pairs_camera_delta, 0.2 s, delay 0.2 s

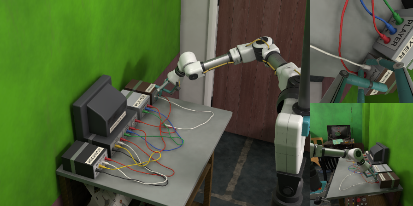R 29 -31 2557, -47 60 65, -79 -61 -1, 47, tips 0 53 154, 18 10 199, -14 6 199. Base. Camera 1454, -1 -83 -56

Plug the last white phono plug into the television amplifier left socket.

position x=+0 y=+1 z=+0 grip=-6 index index_x=-6 index_y=-3 index_z=+0 middle middle_x=+2 middle_y=+0 middle_z=+1 | base forward=+0 left=+0 turn_left=+0.0
